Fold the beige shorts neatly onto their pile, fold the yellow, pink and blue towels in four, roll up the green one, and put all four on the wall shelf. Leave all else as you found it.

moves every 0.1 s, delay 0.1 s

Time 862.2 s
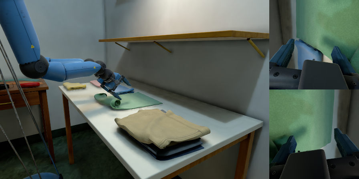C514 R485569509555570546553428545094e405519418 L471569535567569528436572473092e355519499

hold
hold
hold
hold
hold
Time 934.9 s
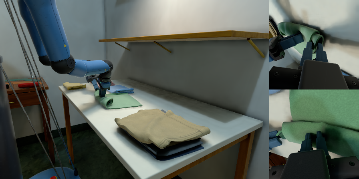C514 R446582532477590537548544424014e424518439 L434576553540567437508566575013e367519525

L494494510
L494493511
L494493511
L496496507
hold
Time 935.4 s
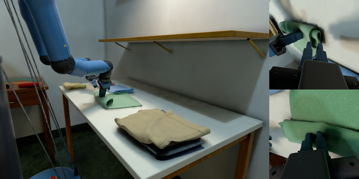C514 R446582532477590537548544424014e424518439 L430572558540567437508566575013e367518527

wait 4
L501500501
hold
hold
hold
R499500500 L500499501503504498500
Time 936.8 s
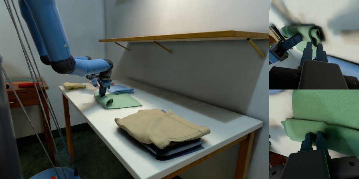C514 R446580532477590536549543424014e424518439 L430571559537570439523556579013e367518527

R502490498 L501495501509513492500
R501490498499499500500 L501495502510513492500
R502490498 L501495502511514492500
R503490498499499499500 L501495502511514491503
R503490497499498498500 L502494502511516491500
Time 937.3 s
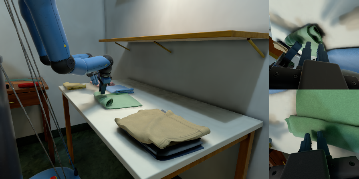C514 R446575531477591535550542424017e424518439 L431568560534576444550536579017e367519526

R503490496499497497504 L502493502512518490500
R506489494500495495500 L503493502513522490500
R508488491500492493500 L503493501513524491504
R511488489499491492500 L505491500514526490500
R514488487499491492505 L507491499515527490500
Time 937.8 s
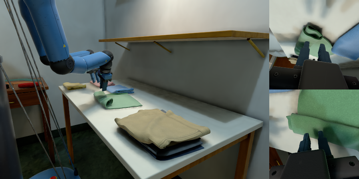C514 R449569527482593532560537429021e424518437 L432564561529582451581507558024e368519525

R516489486499491491500 L508492499515527490500
R516491485499491491500 L509493498515527490504
R516494485499490492500 L510495498515528490500
R516496486499489492504 L511496498516529490500
R517498487498489492500 L513497497517530490500
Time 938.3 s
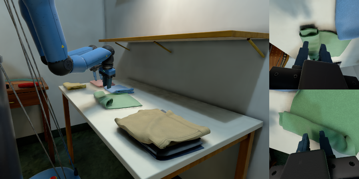C514 R458564520491595529576525441026e423519434 L437561560522590462597479508028e370519524

R519500488496488492503 L514498495518531491504
R520501489496488493500 L516498493519531491500
R521500489497488493500 L518498492519531491500
R521499489497487493500 L519498491519531491500
R521500490496488493504 L519498491518531491504
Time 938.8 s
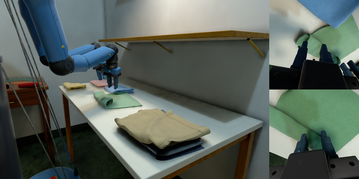C514 R468564513499597522591510459033e425519434 L445559557522596482578471445032e370519520

R520500491496488493500 L520499491516531494500
R520500492496488493500 L520501491514530497500
R519500493497488492500 L521502491513530499500
R518500495497488493500 L522503491512529501500
R516500495497489495500 L522504490512528502500
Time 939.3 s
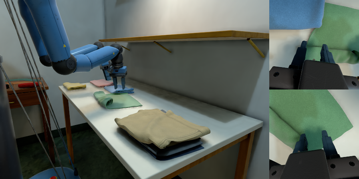C514 R479564508508598517598496481037e427518436 L456559552526597496530488405036e372519518

R514500496497490496503 L522504491511528502503
R512501496497491497500 L521505492511528502500
R512502497497491498500 L519505493511527502500
R511503498497491498500 L518505493509526502500
R510503498497492498500 L517504493507525503500
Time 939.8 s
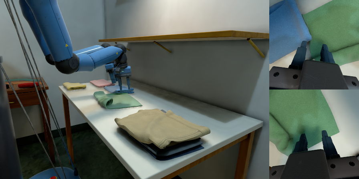C514 R487564506511599513599488501040e430517437 L468562547522597505477510403036e381517518

R510504498497492498500 L515504493505524503500
R510504498497492498500 L514505493504523502500
R509504499497492498500 L513505494504522502500
R508504499498493498500 L512505495504521502500
R507504499498493498500 L512504496504520502500
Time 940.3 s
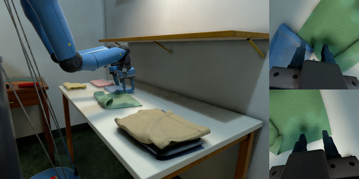C514 R492567505513599509597485518040e432516440 L476565543519598505436517425039e388515518

R506504499498493498500 L510504495504519502500
R506504500498494499500 L510504496503518502500
R505504501498495499500 L509505496503517502500
R505503501498495498500 L508504497503516502500
R504503501498495499500 L506504498503514502500
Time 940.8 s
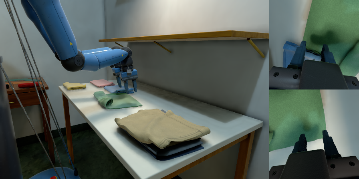C514 R496569505515599507594484529040e434516441 L482568541517598505415518450039e394512519

L504502499502508501500
hold
hold
hold
R500500500
hold
